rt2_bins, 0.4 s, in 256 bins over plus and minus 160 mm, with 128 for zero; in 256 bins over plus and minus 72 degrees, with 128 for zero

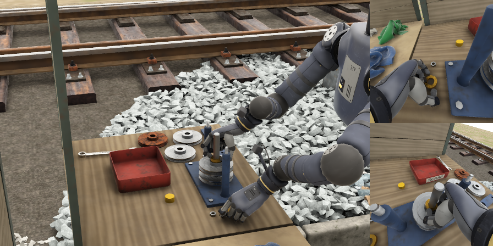R 516 -10 83, 25 36 -90, 83 -56 0, 17, tips 19 24 107, 18 68 108, 6 45 63, -10 43 56, -22 42 51. L 483 162 -2, 22 -38 -90, -86 -51 0, 29, tips 16 -16 107, 16 -77 108, 6 -44 74, -10 -40 66, -22 -39 60. Base. Camera 714 1505 929, -6 -90 -42, -100 7 -1

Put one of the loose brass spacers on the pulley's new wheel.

0 128 128 126 128 128 128 250 128 128 128 128 128 128 128 128 128 128 128 128 128 128 128 128 128 128 128 128 128 194 128 125 128 128 132 128 128 128 128 128 128 128 128 128 128 128 128 128
